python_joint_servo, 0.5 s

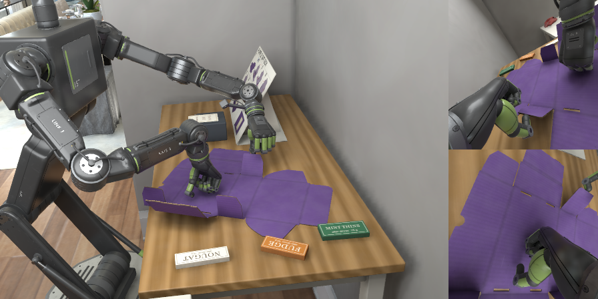R joints 43 22 -56 85 48 -86 -16, 452 -108 -2, -20 -43 -88, 40 79 -47, 8, tips 16 18 107, 20 42 63, 6 40 69, -10 40 66, -21 39 60. L joints 60 19 -65 47 106 -50 -56, 613 57 55, -1 -27 -96, -48 85 -24, 10, tips 15 -18 107, 21 -42 63, 6 -43 74, -10 -40 66, -22 -39 60. Torso joints 460. Base. Camera 783 -1137 701, -20 87 -45, 98 19 -6
right.servo_j([0.754, 0.379, -0.983, 1.476, 0.837, -1.507, -0.277])
right.gripper.move(0.008)
right.move_thumb(0.016, 0.018, 0.107)
right.move_index(0.020, 0.042, 0.063)
right.move_middle(0.006, 0.040, 0.069)
right.move_ring(-0.010, 0.040, 0.066)
right.move_little(-0.021, 0.039, 0.060)
left.servo_j([1.047, 0.332, -1.127, 0.818, 1.847, -0.874, -0.971])
left.gripper.move(0.010)
left.move_thumb(0.015, -0.018, 0.107)
left.move_index(0.021, -0.042, 0.063)
left.move_middle(0.006, -0.043, 0.074)
left.move_ring(-0.010, -0.040, 0.066)
left.move_little(-0.022, -0.039, 0.060)
torso.move(0.460)
base.move(0.000, 0.000, 0.000)

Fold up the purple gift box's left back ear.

right.servo_j([0.755, 0.364, -1.000, 1.434, 0.836, -1.518, -0.286])
right.gripper.move(0.009)
right.move_middle(0.006, 0.044, 0.074)
right.move_ring(-0.010, 0.040, 0.067)
right.move_little(-0.021, 0.039, 0.059)
left.servo_j([1.053, 0.232, -1.176, 0.824, 1.755, -0.801, -0.848])
left.gripper.move(0.009)
left.move_thumb(0.016, -0.018, 0.107)
left.move_index(0.021, -0.042, 0.064)
left.move_little(-0.021, -0.039, 0.060)
